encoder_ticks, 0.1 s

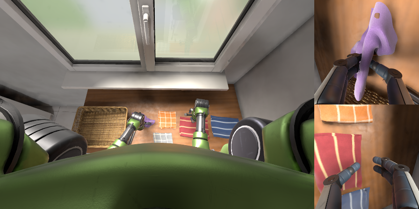R joints 13 -13 94 -5 -103 -13, 355 -284 116, 29 0 -96, 96 0 29, 29, tips 0 -24 146, 12 22 147, -12 23 147. L joints -24 -17 84 6 -81 22, 322 130 48, 43 0 -90, -90 0 -43, 0, tips 0 5 142, 12 -5 145, -12 -6 145. Torso joints 824. Base. Head 0 69. Camera 88 0 1054, 36 0 -93, 0 -100 0
2194,1900,3115,1992,872,1902,29,0,-24,146,12,22,147,-12,23,147,1778,1854,3009,2112,1132,2300,0,0,5,142,12,-5,145,-12,-6,145,824,0,0,2048,2048,2830

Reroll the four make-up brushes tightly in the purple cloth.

2194,1900,3115,1992,873,1902,30,0,-24,146,12,23,147,-12,23,147,1779,1844,3044,2112,1106,2302,0,0,-12,132,12,11,136,-12,11,137,812,0,0,2048,2047,2830
